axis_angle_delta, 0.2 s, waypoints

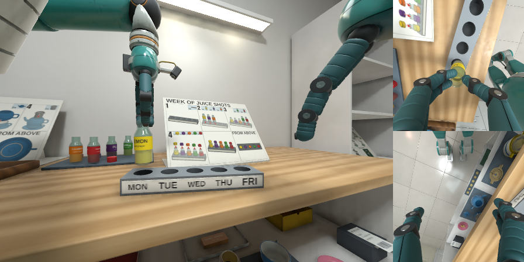R 371 14 130, 0 0 -100, 0 100 0, 126, tips 0 -75 146, 12 74 147, -12 74 147. L 280 351 152, 1 0 -100, -37 -93 0, 12, tips 0 15 145, 12 -10 146, -12 -19 147. Base. Head 46 0. Camera 159 65 127, 70 72 0, 72 -70 0

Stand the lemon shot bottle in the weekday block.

right position: 0.0 0.0 0.0
left position: 0.2 0.2 -1.6; rotation: 0.77 0.64 -0.01 2.4; gripper: 0.1; thumb: 0.0 -1.5 -0.7; index: 0.0 0.8 -0.3; middle: 0.0 1.7 -0.6
base: 0.0 0.0 0.0
